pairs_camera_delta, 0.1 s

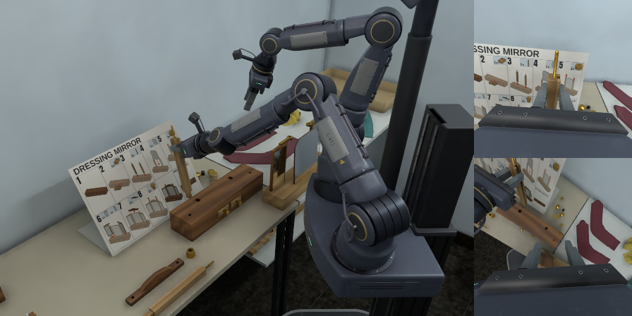R 35 -184 1422, -32 72 61, 4 -63 77, 48. L -195 -38 1418, -69 5 72, 64 -41 65, 21. Base. Camera 983, 0 -84 -54

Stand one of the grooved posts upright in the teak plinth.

R: position x=+0 y=+0 z=+0 rotation rx=+0.1 ry=-0.1 rz=+0.0 | L: position x=+8 y=+7 z=-3 rotation rx=-0.3 ry=+0.1 rz=-0.2 grip=-21
